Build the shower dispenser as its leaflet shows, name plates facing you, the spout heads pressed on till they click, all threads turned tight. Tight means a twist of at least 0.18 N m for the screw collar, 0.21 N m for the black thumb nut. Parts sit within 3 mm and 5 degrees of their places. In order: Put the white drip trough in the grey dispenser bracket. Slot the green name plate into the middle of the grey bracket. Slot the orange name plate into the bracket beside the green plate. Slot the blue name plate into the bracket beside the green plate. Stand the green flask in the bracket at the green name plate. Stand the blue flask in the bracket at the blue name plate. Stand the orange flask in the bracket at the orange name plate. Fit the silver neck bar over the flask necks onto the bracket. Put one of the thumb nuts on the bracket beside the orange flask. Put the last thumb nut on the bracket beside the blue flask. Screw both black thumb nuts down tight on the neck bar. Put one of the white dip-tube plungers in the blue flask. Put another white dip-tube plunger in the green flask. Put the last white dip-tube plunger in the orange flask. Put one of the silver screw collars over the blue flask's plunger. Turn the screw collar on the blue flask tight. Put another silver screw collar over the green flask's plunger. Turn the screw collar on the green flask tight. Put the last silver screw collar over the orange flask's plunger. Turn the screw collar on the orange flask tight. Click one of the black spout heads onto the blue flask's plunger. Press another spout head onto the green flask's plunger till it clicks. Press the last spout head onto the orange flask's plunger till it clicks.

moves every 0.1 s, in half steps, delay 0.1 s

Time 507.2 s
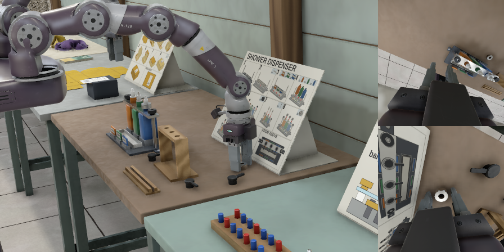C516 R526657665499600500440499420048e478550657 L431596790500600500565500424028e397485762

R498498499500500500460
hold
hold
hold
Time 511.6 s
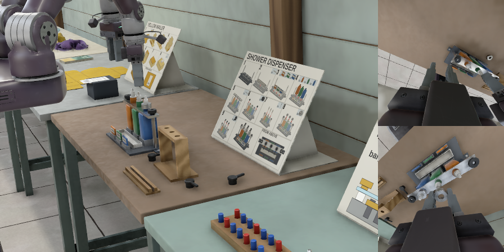C516 R451611748500600500488500599031e429505703 L431596791500600500565500424028e397485762

R499498498500398500500
R499498498500406500500
R499498498500442500500
R499498498502478501500
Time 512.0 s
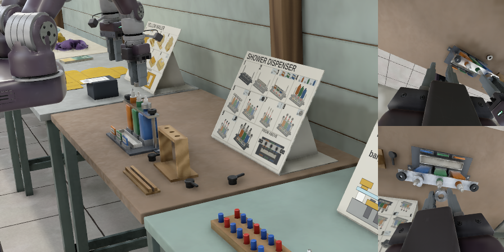C516 R451611748500600500426500567031e429505703 L431596791500600500565500424028e397485762

hold
R501498498500500500500
hold
R499498498
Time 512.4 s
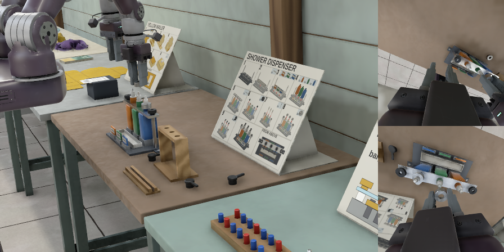C516 R452611748500600500424500565031e429505703 L431596790500600500565500424028e397485762

hold
hold
R499498496
R500498494
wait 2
